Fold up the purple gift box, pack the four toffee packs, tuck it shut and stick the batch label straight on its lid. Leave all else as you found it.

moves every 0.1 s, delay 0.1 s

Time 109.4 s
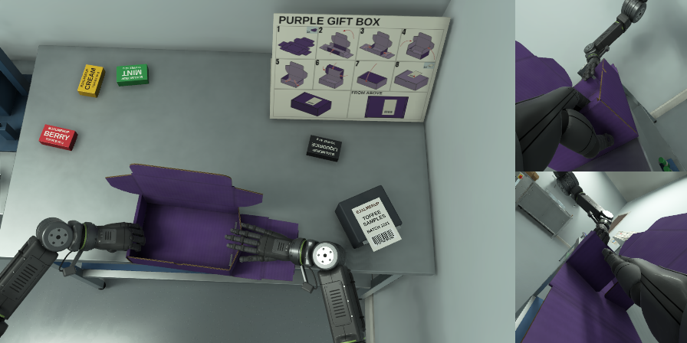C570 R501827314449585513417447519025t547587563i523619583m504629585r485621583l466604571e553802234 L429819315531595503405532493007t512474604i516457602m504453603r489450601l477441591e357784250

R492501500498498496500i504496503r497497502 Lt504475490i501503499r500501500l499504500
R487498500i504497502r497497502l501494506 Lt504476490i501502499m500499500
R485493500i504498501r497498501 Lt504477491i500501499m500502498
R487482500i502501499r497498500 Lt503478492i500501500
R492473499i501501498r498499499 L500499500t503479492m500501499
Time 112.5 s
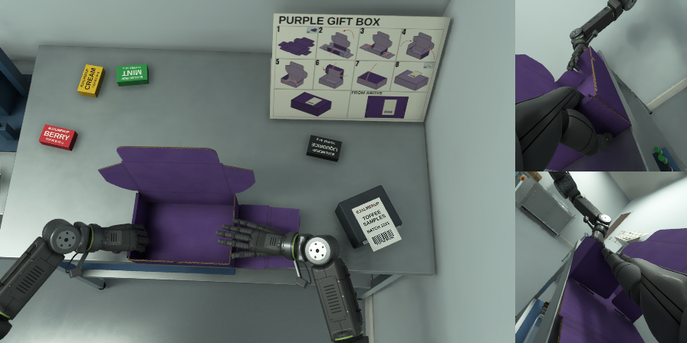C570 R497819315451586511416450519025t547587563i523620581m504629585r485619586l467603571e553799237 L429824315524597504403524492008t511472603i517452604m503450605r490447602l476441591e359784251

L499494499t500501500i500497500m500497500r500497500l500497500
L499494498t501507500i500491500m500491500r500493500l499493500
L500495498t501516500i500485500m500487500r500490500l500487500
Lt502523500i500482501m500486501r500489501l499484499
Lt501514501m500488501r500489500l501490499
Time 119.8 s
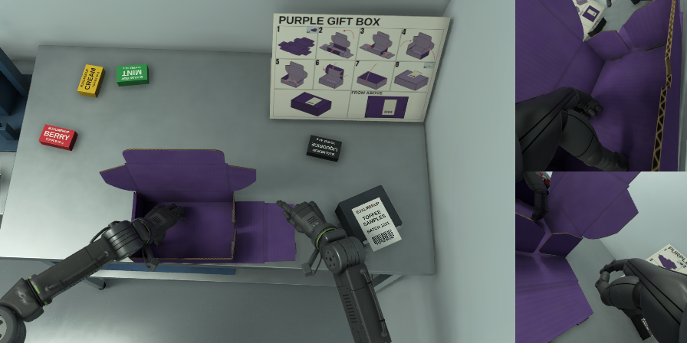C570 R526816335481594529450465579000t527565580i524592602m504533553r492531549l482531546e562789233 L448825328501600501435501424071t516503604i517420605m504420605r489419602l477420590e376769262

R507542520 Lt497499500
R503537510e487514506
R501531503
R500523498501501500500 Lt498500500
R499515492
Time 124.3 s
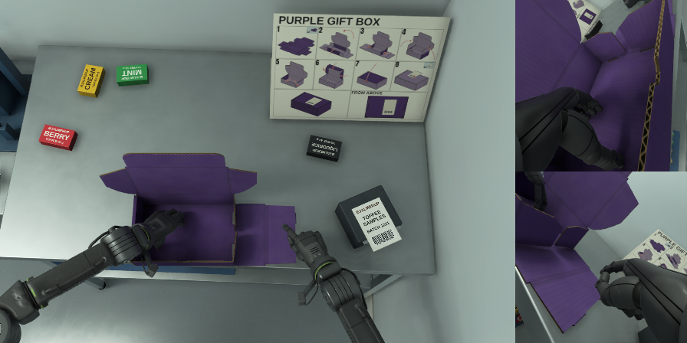C570 R527819314482595527464468588000t527565580i524593602m504533553r492531549l482531546e575785214 L448825323500600501433501426068t512498605i517420605m503415606r489419602l477420590e373768261

R495498456493507502500 L498508485t501497500i500503500m501500499
R495498456493507502500 L498510490t502494501i500505501m500501500
R495498456493507501500 Lt503498501i500503501
R495499457494506501500 L498510496t505502500i500501500
R495499457494506501500 Lt505505500i500498500
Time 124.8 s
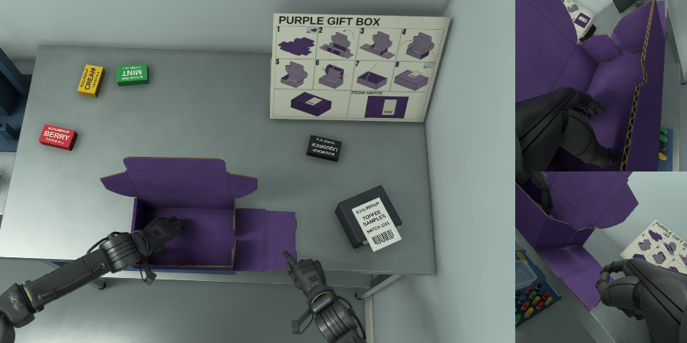C570 R525818296482596521473474593000t527565580i524593602m504533553r492531549l482531546e580780203 L448825320499600501431500428060t507492605i517424606m503416606r489419602l477420590e372767260

R495499460494506502500 Lt506506500m500501500
R496499470 Lt506507500i500498500m500502500
Lm500501500
R498500492498501500500 Lt506508500
Li500499499
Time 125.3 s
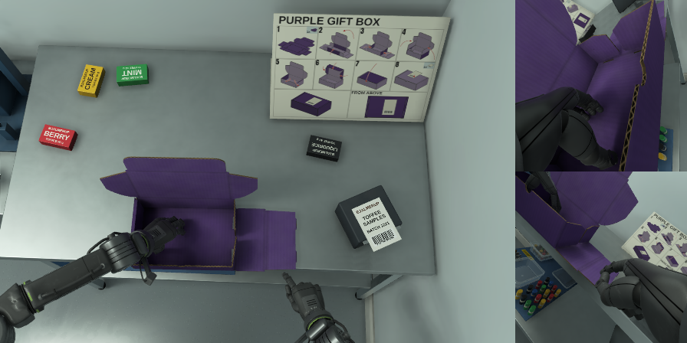C570 R524818286482597518479479595000t527565580i524593602m504533553r492531549l482531546e582776196 L448825320500600501431500428062t507493604i517422606m503416605r489419602l477420590e372767260

hold
R499499500
R497496501499500499500 Li500499500m500501500
R485483509496500495500 L497506498t506508500
R471468516493500490500e486516549 L497502498
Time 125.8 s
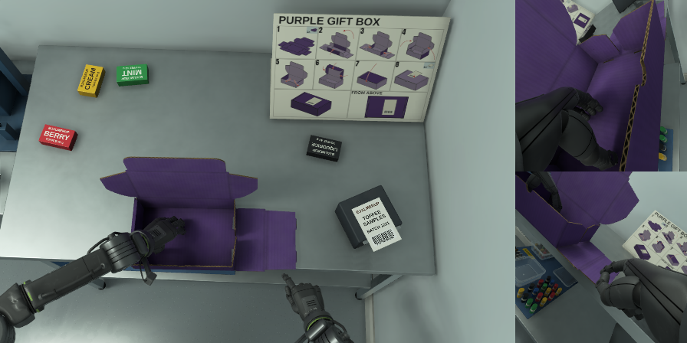C570 R524817286483597516479481596000t527565580i524593602m504533553r492531549l482531546e582776197 L448825320499600501431500428062t507493604i517420605m503416605r489419602l477420590e372767260

R458458521491499486500e476516571 L498498498
R450457520490499486500e469508579 L498494499500498499500
R444468515493499489500e467497573 L500492502500497499500
R441481509e467486563 L502491504500495500500t501502500m500503500
R439492505e469480553 L503493504
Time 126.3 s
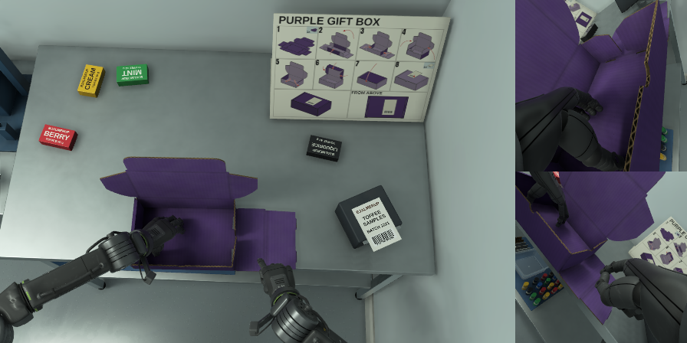C570 R506804293498600505476495597000t527565580i524593602m504533553r492531549l482531546e571779223 L448824320500600500433500426070t513501604i517420605m503417605r489419602l477420590e372766260

R441498504e470476546 Lt500501500
R452507503e475478535
R465515502e481483524
R479523500e489492513
R490526498e494499506
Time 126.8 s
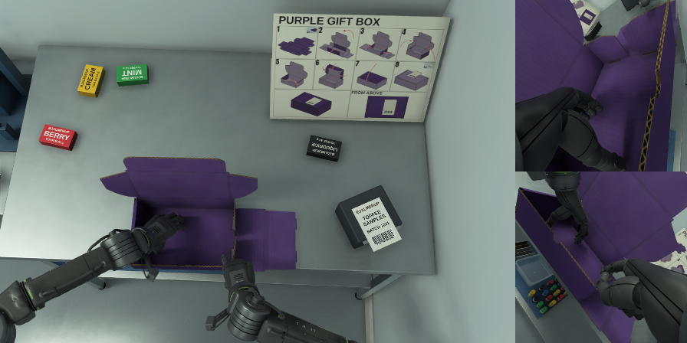C570 R488807294499600505476495597000t527565580i524593602m504533553r492531549l482531546e563772237 L449823321500600500434500425070t513502604i517420605m503419605r489419602l477420590e373765260

R496522493
R498516488
R499509484
R499502483
R500490488e502490498
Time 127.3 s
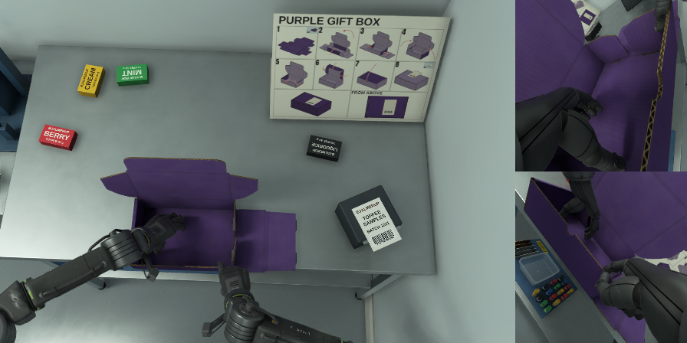C570 R487814291499600505476495597000t527565580i524593602m504533553r492531549l482531546e563773236 L449823321500600500434500425070t513502604i517420605m503419605r489419602l477420590e373765260

R502478495e504480498 L500500499
R511473497501501501500 L500505498500504500500
R522476496502501503500 L500510498500507500500
R537488493503502505500 L500513498
R549501491503503507500 L500513498
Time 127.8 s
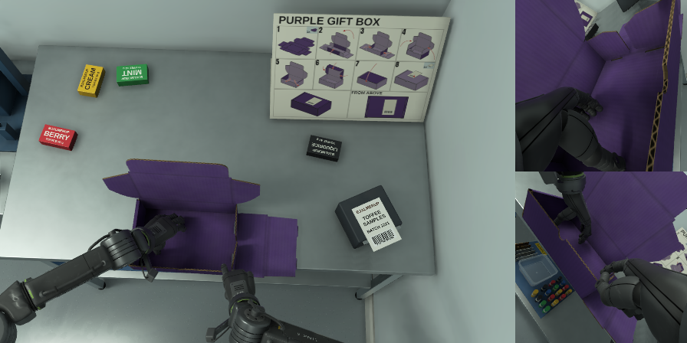C570 R492806289496600507477493597000t527565580i524593602m504533553r492531549l482531546e568767230 L449825321500600500431500428070t513502604i517420605m503419605r489419602l477420590e373767260

R556510489504503507500 L500510498500502500500i500499500
R560515489504503508500 Lm501500501
R560517489505503508500
R558517490504503508500
R542512493 Lm502500502
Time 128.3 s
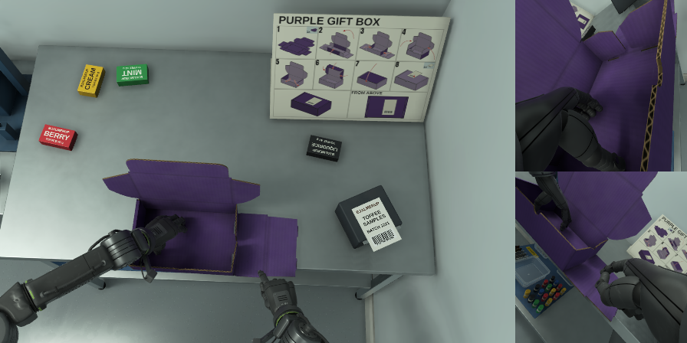C570 R514811285486598513482485597000t527565580i524593602m504533553r492531549l482531546e580770205 L449825321500600501429501429070t512502604i517420605m502419604r489419602l477420590e373768261

R525506496502502503500
Lm503500502
Lt500500501m503500502
R500500500
hold
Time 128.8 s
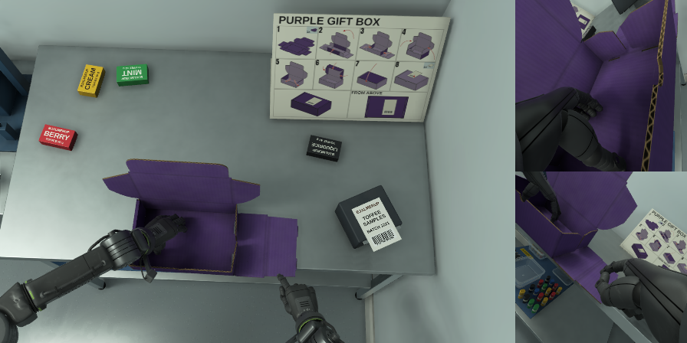C570 R521813284483598515484483597000t527565580i524593602m504533553r492531549l482531546e582770199 L449825321500600501430501429070t513502605i517419605m503420605r489419602l477420590e373768261

R500503499 Lm503499502
R507519497500499500500
R514537496502499500500
R514551496505502500500
R508557496509505501500 Lt499500499
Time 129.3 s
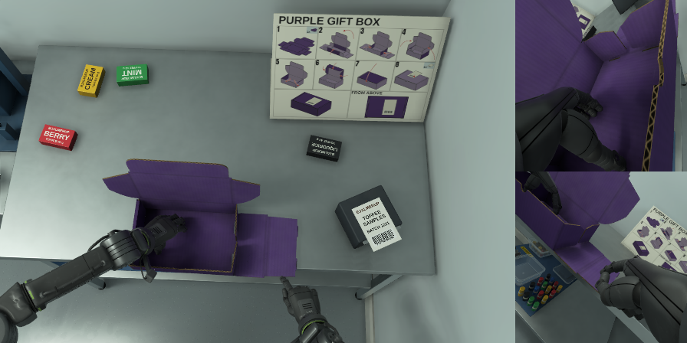C570 R524821283483597516484481597000t527565580i524593602m504533553r492531549l482531546e582771196 L449825321500600501430501429070t513502605i517419605m503420605r489419602l477420590e373768260

R501557498513508502500
R496553500515510502500 Lm503498501
R494543505517509502500
R493533511517508503500
R495522516517506503500
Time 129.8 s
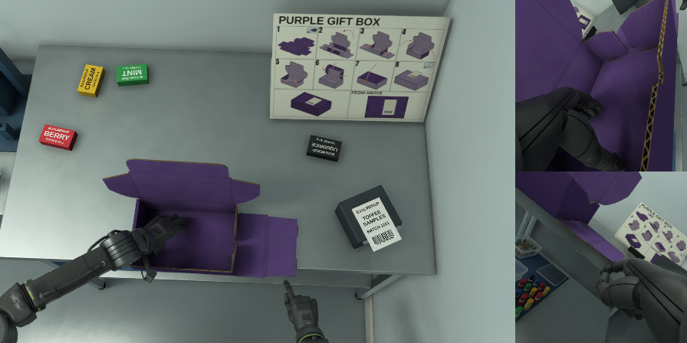C570 R524840285485592536496463593000t527565580i524593602m504533553r492531549l482531546e581779199 L449825321501600502430501429070t513502604i517419605m503420605r489419602l477420590e373768260

R496515518515504502500
R498509514 Lt498500500
R499505508506501500500
Lm503498502
hold
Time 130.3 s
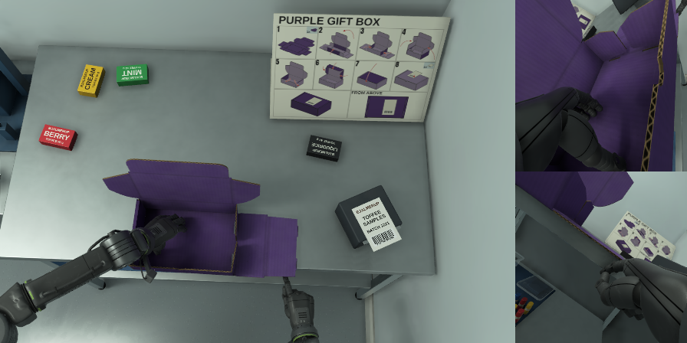C570 R523844290484586549500451587000t527565580i524593602m504533553r492531549l482531546e579785202 L449825321501600502430501429070t513502604i517419605m503420605r489419602l477420590e373768260

Lt498499500
hold
hold
hold
Lm503497501
R501500501
Lt497499501
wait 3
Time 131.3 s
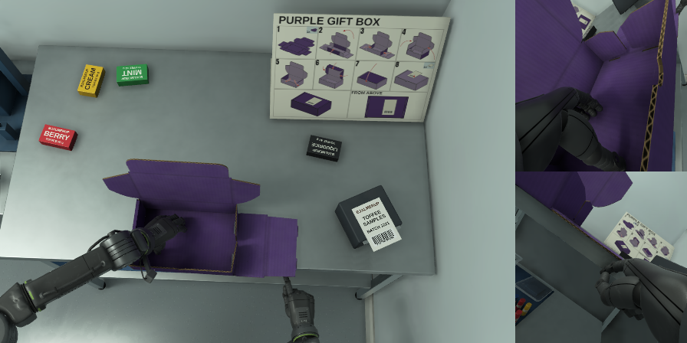C570 R524844290484586549500450587000t527565580i524593602m504533553r492531549l482531546e579785202 L449825321500600501430501429070t513502605i517419605m503419605r489419602l477420590e373768260

hold
R500493500
R500485500e503489498 Lt498500499
R501477500499500500500
R501473500
R500470499
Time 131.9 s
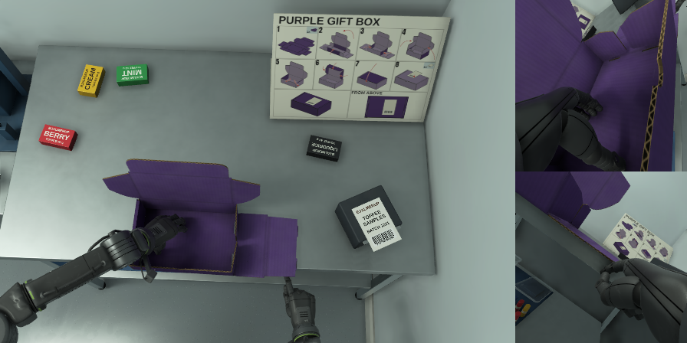C570 R524840290484586549500451587000t527565580i524593602m504533553r492531549l482531546e580782201 L449825321500600501430501429071t513502604i517419605m504419605r489419602l477420590e373768260

R498467500499500500500i501501499
R495463500
R491462501498499500500
R487461501i500501499
R483461502497499500500 Lm502498501
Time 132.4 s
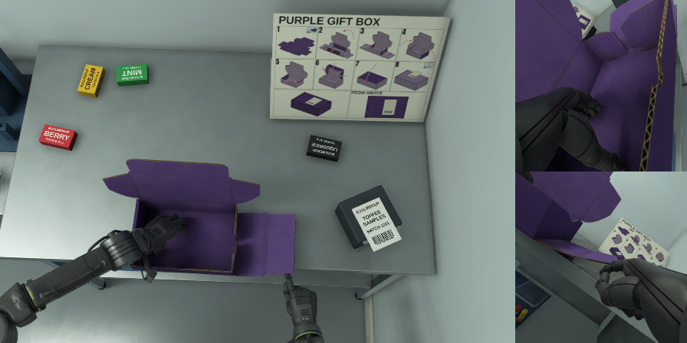C570 R522827290484587547500452588000t527565580i524591602m504533553r492531549l482531546e581777199 L449825321501600502430501429071t513502604i517419605m504419605r489419602l477420590e373768260

R480462502495499500500i500502499
R478462503491497501500
R476464505488496501500
R474465508485494501500i500501500
R472468512484493500500e490486536
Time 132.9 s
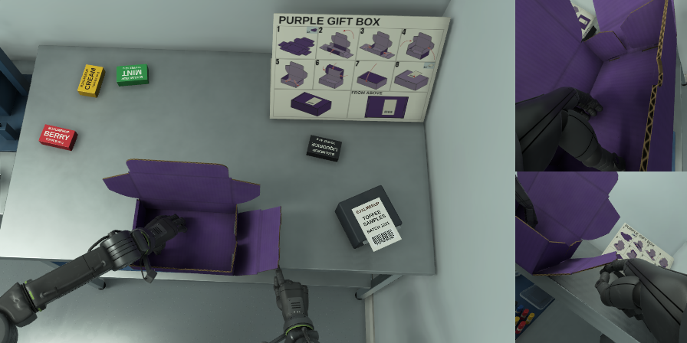C570 R515812291483591538498461592000t527565580i524592602m504533553r492531549l482531546e580774205 L449825321500600501430501429071t513502604i517419605m504419605r489419602l477420590e373768260

R470471515483492500500i500501500e486487541
R467474517484491499500e483485545
R465477517484491498500e477487548 Lm501498502
R464481519486490497500e475488548 Lt498499501
R464485521487489496500e472489547
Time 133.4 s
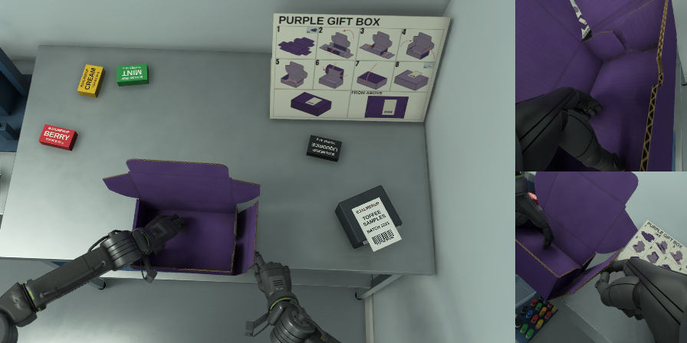C570 R503802297481597516487482598000t527565580i523592602m504533553r492531549l482531546e573769222 L449825321500600501430501429071t512502604i517419605m504419605r489419602l477420590e373768260

R464490521491486494500i501501499e471490543 Le502504501
R464496519494483492500
R465505515498481491500i502501499
R467515512500481491500i502501500
R472526509502482492500i503501500 Lt498499499
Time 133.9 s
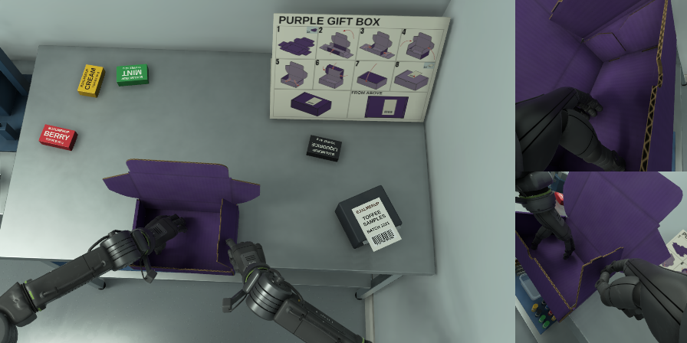C570 R490800303489599502467494594000t527565580i523591602m504533553r492531549l482531546e562766237 L449825321501600502430501429070t512502605i517419605m503419606r489419602l477420590e373767260

R478534507502483494500i503502500
R489538506503484495500i503502499 Lt499500499
R497539505503485495500 Lm502498501
R502530503
R502518502501494498500 Lm501499501
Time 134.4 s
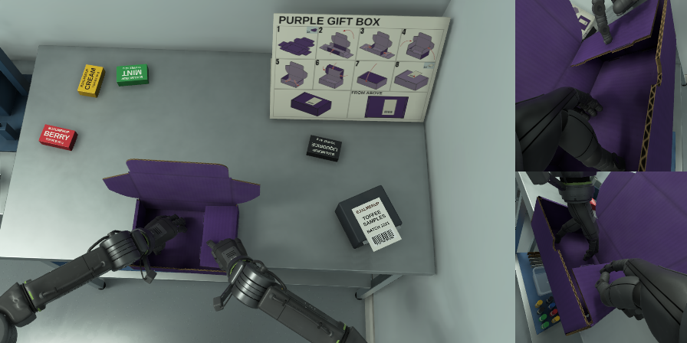C570 R484812306496600504446495584000t527565580i525594601m504533553r492531549l482531546e559772240 L449825321501600502430502429071t512502604i517419605m504419605r489419602l477420590e373768260

hold
Ri500500501
R500502500i499499501
Ri499498501
Ri499499500
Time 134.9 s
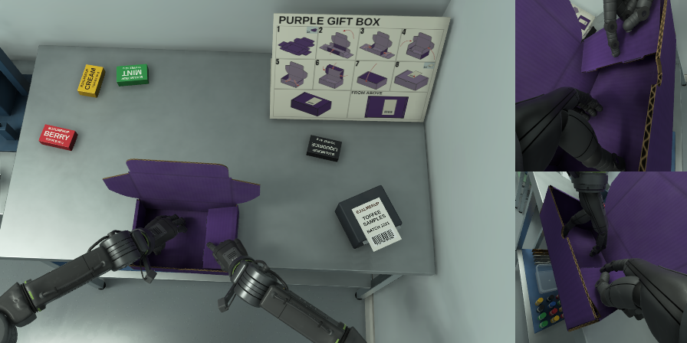C570 R484815306497600505443495582000t527565580i526595601m504533553r492531549l482531546e559773240 L449825321501600502430502429071t512502604i517419605m503419605r489419602l477420590e373768260

R500494501501497500500i499498501
R502481504502490502500i499497501 Lt499499501
R509468505504486503500i498496502
R520460505505485505500e514486487
R532459503506487506500 Lm501499501
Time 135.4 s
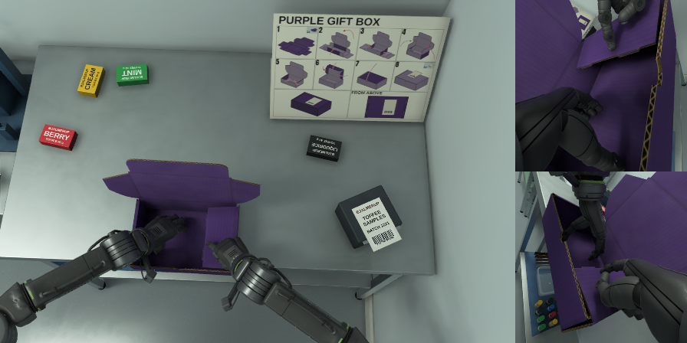C570 R486809307495600507436491576000t527565580i524592602m504533553r492531549l482531546e561770238 L449825321501600501430501429070t512502605i517419605m503419605r489419602l477420590e373767260

R543460503506488506500
R552465502506488506500
R560471502505486506500i501500500
R565476502505485506500i501501499
R568478503504484505500
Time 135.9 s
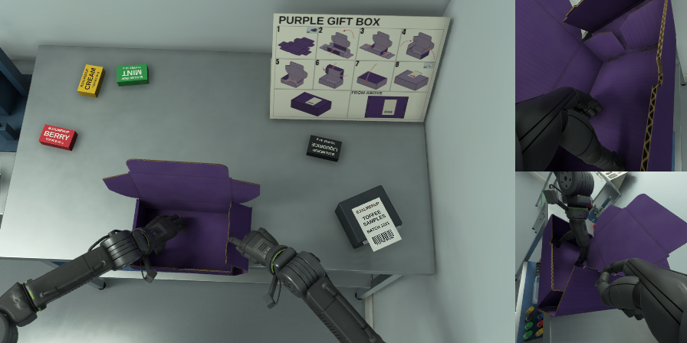C570 R504795308485598512425481563000t527565580i524591603m504533553r492531549l482531546e570769228 L449825321500600501430501429070t512502605i517419605m503419605r489419602l477420590e373768260

R559482503504486505500 Lt499500499
R539488502
Ri500501500
R507498500500498500500
Lt500499500
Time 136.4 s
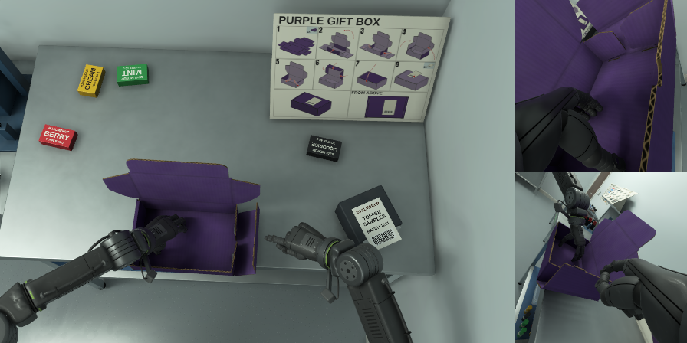C570 R521790309478596514418474551000t527565580i524592602m504533553r492531549l482531546e572770225 L449825321501600501430501429071t512503604i517419605m503419605r489419602l477420590e373768260

hold
hold
Rt501500501m500500501 Lt500499501m502500502
Rt500489512i498499501m500499509r500499503
Rt496468524i496498502m500507532r500498521l501496508
Rt491444524i494497502m500531547r498520547l500504532
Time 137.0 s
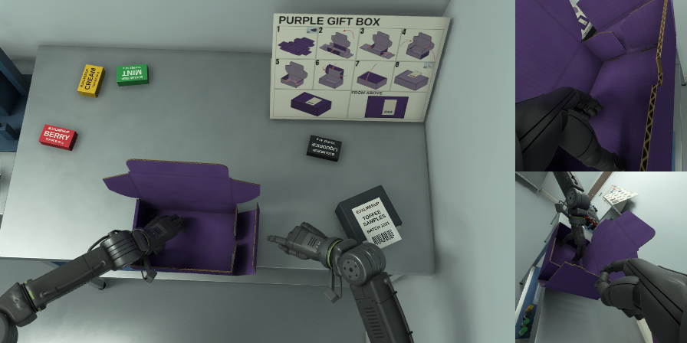C570 R522790309478597513418474550000t527560586i523592602m504532559r492530551l482531546e571770225 L449825321500600501430501429071t513502605i517419605m503419605r489419602l477420590e373768260

Rt489442514m499550540r498550549l496531544
Rt489452501m499545521r498560530l496561529
Rm499526504l496550510 Lt500498500
Rm500514500
Rr500506499l499509496
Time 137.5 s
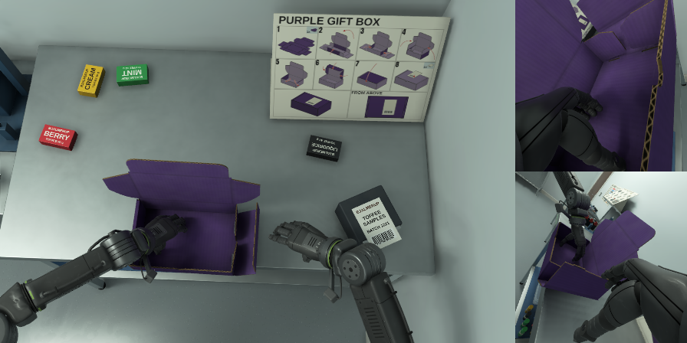C570 R522790309478597513418474550081t514492604i518590604m503583605r490587603l477582589e571770225 L449825321500600501430501429071t513502605i517419605m504419605r489419602l477420590e373768260

Rm500505500
hold
Rt499502501i500499501m500499500r500499500l500499500
R487498500502499503500t499511501i500494501m500494500r500493500l500495503e500497500 Lm501499501
R469495499504499507500t500516501i500489501m500488500r500488500l500491505e499501501
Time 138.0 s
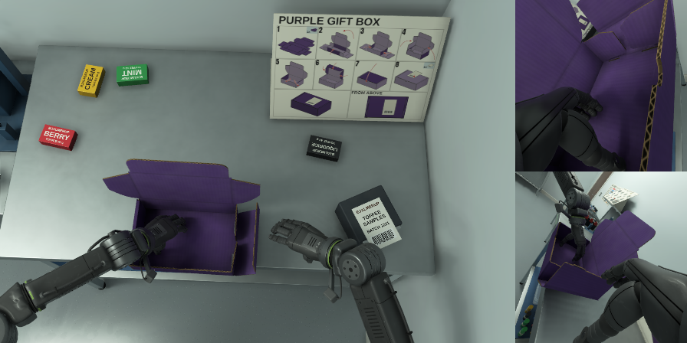C570 R522790309478597513418474550081t513490603i518588604m503588605r490590602l477586587e571770225 L449825321501600502430501429071t513502604i517419605m504419605r489419602l477420590e373768260

R457493499506498509500t500511501i500486501m500488500r500489500l500489504e497504504
R454493498506498510500i500488500m500488500r500489500l500490503e497506504
R460494498505499509500t500502499i500488500m500488500r500489500l500490501
R467495499505499509500t500502498i500489500m500488500r500489500l500489500
R481499500504498508500t500506499i500490500m500489500r500488500l500496500
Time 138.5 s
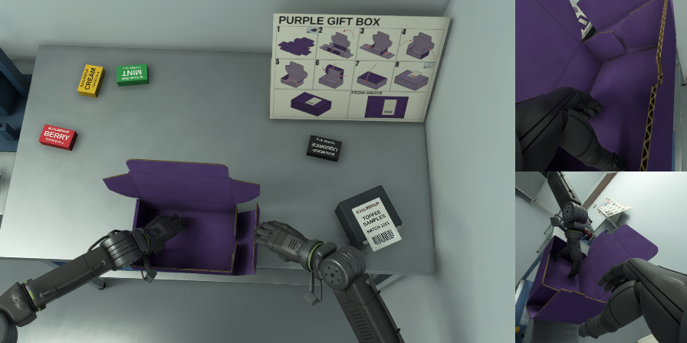C570 R507787309467592519420462547053t513504605i518569605m503570605r490571602l477570592e571772226 L449825321500600501430501429071t513502604i517419605m503419605r489419602l477420590e373768260

R497504502504498507500t500509500i500495500m500495500r500495500l500495500
R510509504503498506500t500511500i500496500m500496500r500495500 Lm501500501
R518513504503498506500t500502500i500497500
R521516505503498505500t501508499i500493499m500496499 Lm501500502
R521519504503498505500t500503500i500500499m500499500
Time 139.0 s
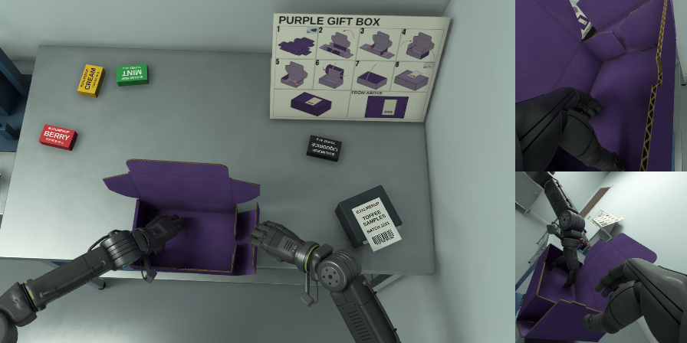C570 R507789310458588523423453543034t513514605i518560605m503561605r490562602l477563592e571776225 L449825321500600501429501429071t513502604i517419605m503419605r489419602l477420590e373768260

R519521504503499504500t500506499i500499499m500499499
R514523503502499504500t500501500i500503500m500501500
R510524502502499504500i500502501m500501500
R505525502502500505500
R502526501503500505500t500499500
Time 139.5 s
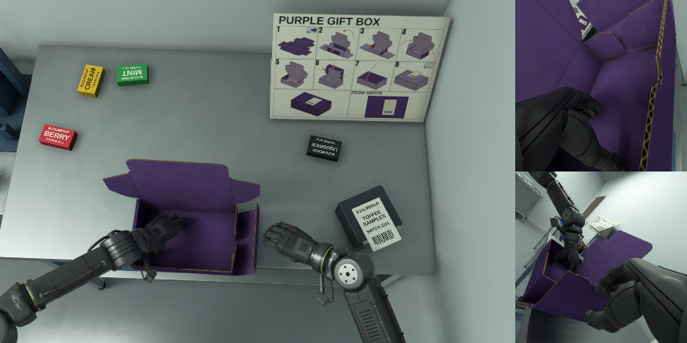C570 R513798311453585525425447539029t513519604i518560605m503560605r490561602l477563592e571782223 L449825321501600502429502429071t513502604i517419605m503419605r489419602l477420590e373768260

R500526501503500505500
R500526501503500505500e498513498
R500526501502500505500
R500521501502500504500 Lt500498501
Lm501500501
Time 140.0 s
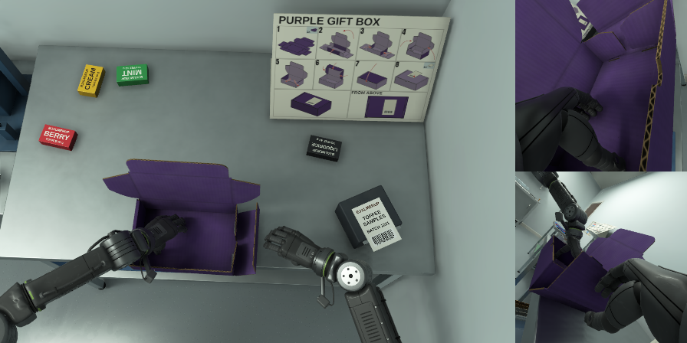C570 R513807312447580528429440537030t513518604i518561606m503560605r490561602l477563592e571787221 L449825321501600502429502429071t513502604i517419605m503419605r489419602l477420590e373768260

hold
R499502500
hold
Lt500498500
hold
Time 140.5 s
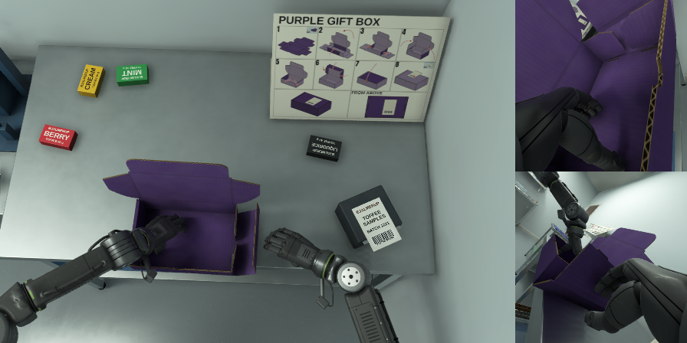C570 R513810312446579529430438537030t513518604i518561606m503560605r490561602l477563592e570788221 L449825321500600501429501429071t512502605i517419605m503419605r489419602l477420590e373768260

hold
hold
R499500500
R498500500
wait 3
R498500500500499500500
R490498502501496501500
R480497504501493503500 Lt501498500
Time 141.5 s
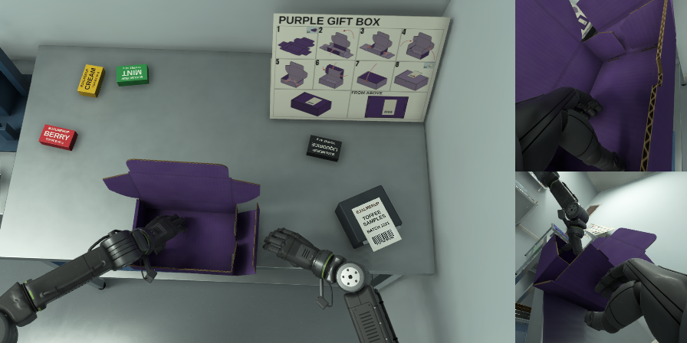C570 R513810312445579529430438536030t513518604i518561606m503560605r490561602l477563592e570789222 L449825321500600501429501429070t512502605i517419605m503419605r489419602l477420590e373768260

R472496505502490504500
R467496505502489505500
R466496506502488504500
R465497506501488503500
R465498506500488501500 Lt501497500
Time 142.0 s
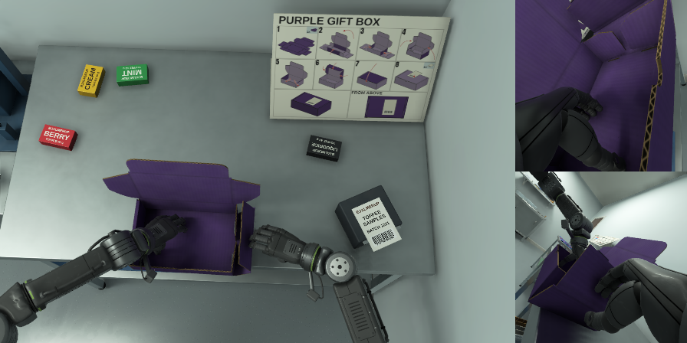C570 R502808313438575522429434525030t513518604i518560605m503560605r490561602l477563592e563792230 L449825321500600501429501429071t513502604i517419605m503419605r489419602l477420590e373768260

R465499506500488500500
R469502505499490498500e479497523
R474505504499493495500 Lm501501502
R481508503498496489500
R487510502497498483500
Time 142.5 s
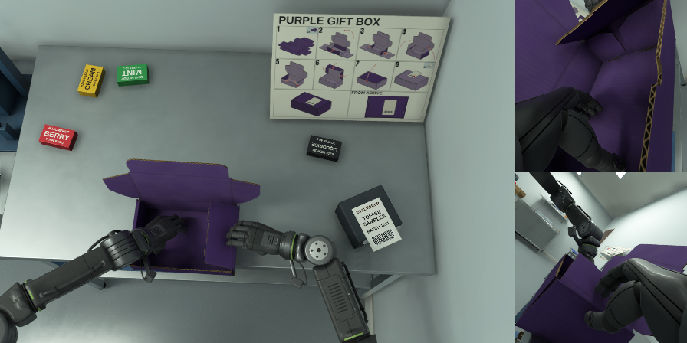C570 R490808315437576513425436516030t513518604i518560605m503560605r490561602l477563592e555791238 L449825321501600501429501429071t513502604i517419605m503419605r489419602l477420590e373768260

R491511501496499479500
R493510501495500477500 Lt500497501
R494510501495500476500m500501501
R495510502495500476500
R496512502495500476500
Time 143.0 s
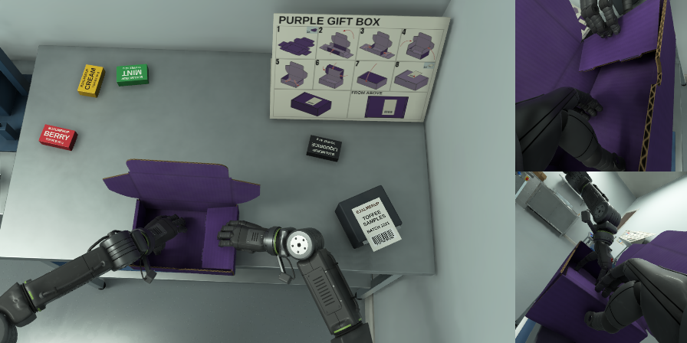C570 R487812315460591508410459518031t513518604i518561605m503562605r490561602l477563592e553783243 L449825321501600502429502429070t513502604i517419605m503419605r489419602l477420590e373768260

R496515502495500477500m500498500e487479514
R498518501496500481500
R501519500498499487500m500497500
R504520498499498494500 Lm501502502
R506520498500497500500
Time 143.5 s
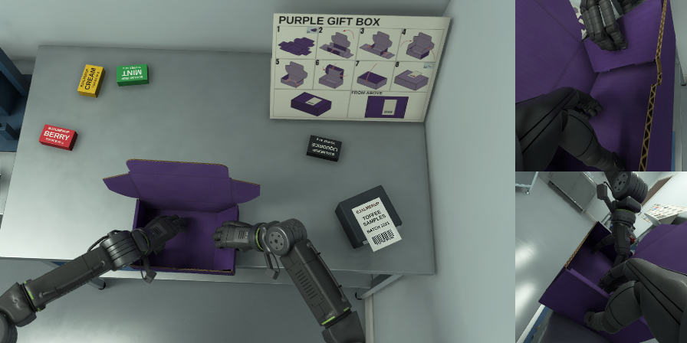C570 R487818315484599503403484518031t513518604i518561606m503562605r490562602l477563592e550778247 L449825321501600501429501429070t513502605i517419605m504419605r489419602l477420590e373768260

R506516498m500498500r500499499
Rm500497500r500498499 Lt500498501m501502501
hold
hold
Rm500496499r500497500
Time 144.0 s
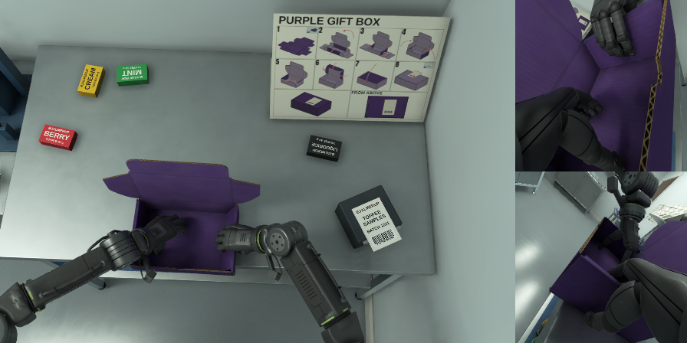C570 R488822315483599503403483516032t513518604i518561606m503562606r489563602l477563592e550781246 L449825321501600501429501429070t513501605i517419605m504419605r489419602l477420590e373767261

Lt500499500
Rt500502500m500497499r500499500 Lm501503501
Rt500504500m500498499r501500500
Rm500499500r500501500
Rt500504500m500499500 Lt500499499
Rt500503500m500499500 Lm500503501
R501502500t500503501
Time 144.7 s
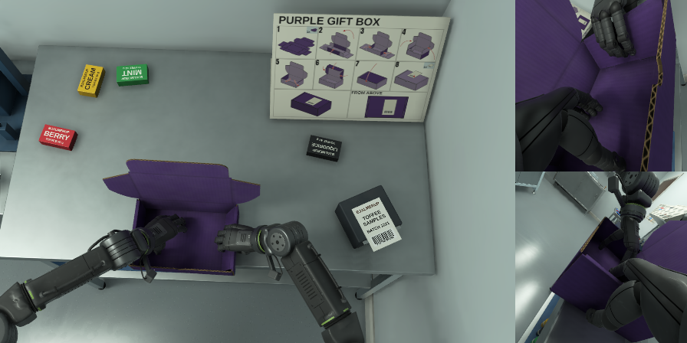C570 R488822315483599503403483516027t513523604i518562606m503563606r489564602l477563592e550781246 L449825321501600501429501429071t513502604i517419605m504419605r489419602l477420590e373768261

Rt500503501m500499500
Rt500503500
Rt500505500
Rt500507498i500495499m500497499 Lt500499501
Rt502520492i499488497m500493498r500497500
Rt503531485i499481495m500490497r500496499l500498500 Lm501504502
Rt504533483i499480494m501489497r501495499l500497500
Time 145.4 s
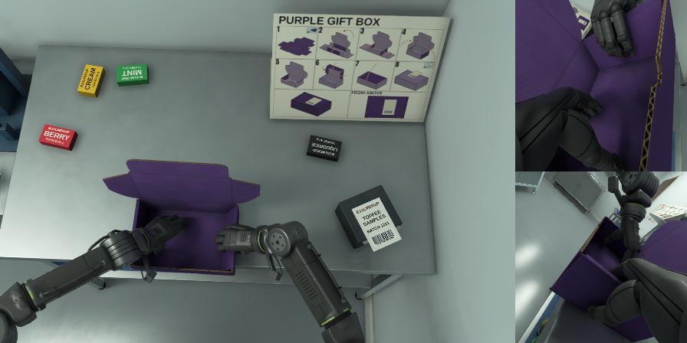C570 R488822315483599503403483516022t513527604i518561605m503563605r489564602l477563592e550781246 L449825321500600501429501429071t513502604i517419605m503419605r489419602l477420590e373768261

Rt504531484r501495499
Rl500497500 Lt500498500
hold
hold
R501501500501500505500
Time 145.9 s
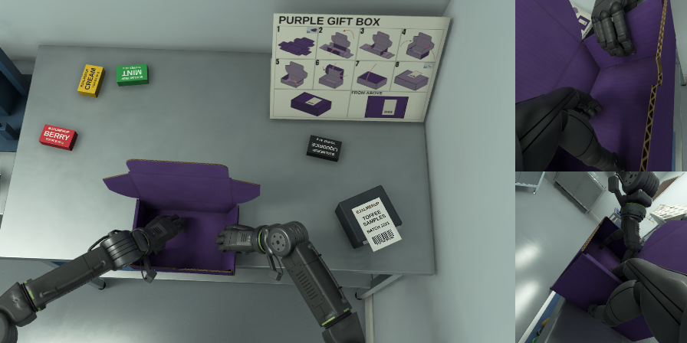C570 R488822315483599503403483516020t513528604i517560605m504562605r490563602l477563592e550781246 L449825321501600502429502429071t512502604i517419605m503419605r489419602l477420590e373768260

R501500500501500510500
R502499500502501514500
R502499500502501515500 Lm501503501
R501498500502501511500
Ri500485495m500493498r500496500l501496500 Lt500497501
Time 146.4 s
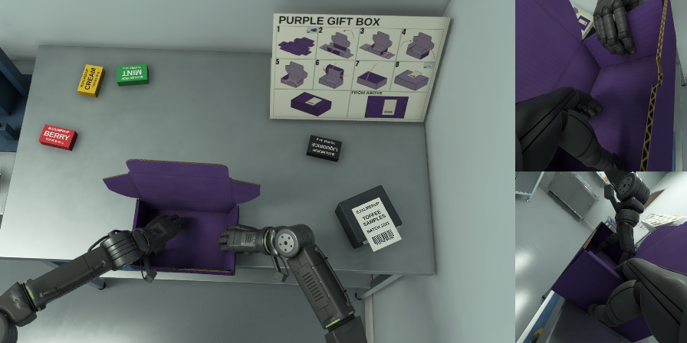C570 R489822315471596505406471515017t513529604i517557605m504559605r490561601l477563592e552785244 L449825321501600502429502429071t512503604i517419605m503420605r489419602l477420590e373768260

hold
hold
R500499500500501503500r500496499 Lm501502502
Rm500495498 Lt500497500
Rt505530484
hold
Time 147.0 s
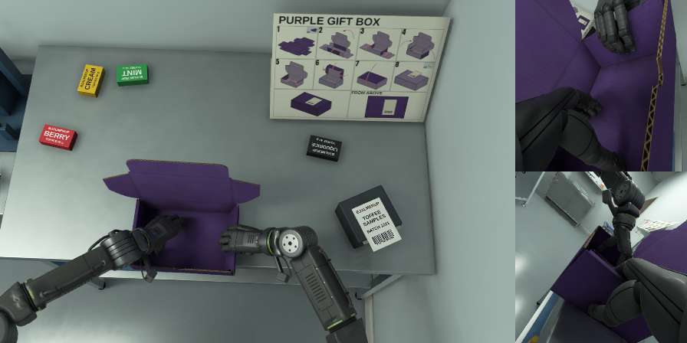C570 R488822315468595505406468514017t513528604i518557605m504559605r490560602l477563592e552786244 L449825321501600501429501429071t513502605i517419605m503419605r489419602l477420590e373767260

R499498500l500496500
R499494500500502500500 Lt500497501
R499491500500502499500
R499490500500502499500 Lt500496501
Ri500487496r500496499
